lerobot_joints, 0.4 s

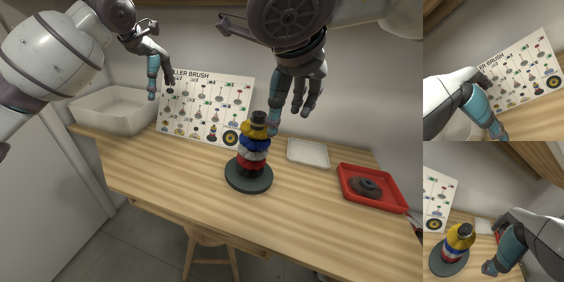R joints 162 31 -104 124 -96 102 -58, 628 -58 1064, 7 -6 -100, 81 -58 9, 89, tips 21 4 153, 34 113 155, 9 113 154. L joints 105 55 -41 105 61 -94 35, 790 340 1039, 0 0 -100, -100 0 0, 119, tips 22 14 152, 30 -130 154, 6 -130 154. Torso joints 292. Camera 258 22 1255, 77 20 -60, 25 -97 0
{"right_j1.pos": 162.1, "right_j2.pos": 31.0, "right_j3.pos": -104.1, "right_j4.pos": 124.0, "right_j5.pos": -96.1, "right_j6.pos": 101.5, "right_j7.pos": -58.3, "right_grip.pos": 75, "right_thumb_x.pos": 21.3, "right_thumb_y.pos": 3.7, "right_thumb_z.pos": 153.2, "right_index_x.pos": 33.6, "right_index_y.pos": 112.7, "right_index_z.pos": 154.7, "right_middle_x.pos": 9.1, "right_middle_y.pos": 113.3, "right_middle_z.pos": 154.5, "left_j1.pos": 104.9, "left_j2.pos": 55.0, "left_j3.pos": -41.1, "left_j4.pos": 104.8, "left_j5.pos": 61.2, "left_j6.pos": -94.2, "left_j7.pos": 35.1, "left_grip.pos": 100, "left_thumb_x.pos": 21.5, "left_thumb_y.pos": 13.6, "left_thumb_z.pos": 151.9, "left_index_x.pos": 29.9, "left_index_y.pos": -129.6, "left_index_z.pos": 153.6, "left_middle_x.pos": 5.8, "left_middle_y.pos": -130.1, "left_middle_z.pos": 154.5, "t1.pos": 291.9}

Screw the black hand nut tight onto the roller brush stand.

{"right_j1.pos": 159.7, "right_j2.pos": 37.4, "right_j3.pos": -99.5, "right_j4.pos": 130.3, "right_j5.pos": -98.9, "right_j6.pos": 100.9, "right_j7.pos": -65.3, "right_grip.pos": 100, "right_thumb_x.pos": 21.1, "right_thumb_y.pos": -13.7, "right_thumb_z.pos": 152.3, "right_index_x.pos": 33.6, "right_index_y.pos": 125.0, "right_index_z.pos": 155.7, "right_middle_x.pos": 9.1, "right_middle_y.pos": 130.4, "right_middle_z.pos": 154.6, "left_j1.pos": 104.9, "left_j2.pos": 55.0, "left_j3.pos": -41.1, "left_j4.pos": 104.7, "left_j5.pos": 61.2, "left_j6.pos": -94.2, "left_j7.pos": 35.1, "left_grip.pos": 100, "left_thumb_x.pos": 21.5, "left_thumb_y.pos": 13.6, "left_thumb_z.pos": 151.9, "left_index_x.pos": 29.9, "left_index_y.pos": -129.6, "left_index_z.pos": 153.6, "left_middle_x.pos": 5.8, "left_middle_y.pos": -130.1, "left_middle_z.pos": 154.5, "t1.pos": 292.0}
